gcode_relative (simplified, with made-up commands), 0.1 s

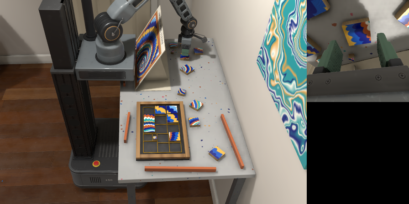R 464 199 879, 0 0 -100, -15 -99 0, 64. Base. Camera 262 -1329 2007, 1 70 -71, 100 0 1

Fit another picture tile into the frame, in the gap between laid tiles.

G91 G1 X-0.1 Y0.4 Z-9.0
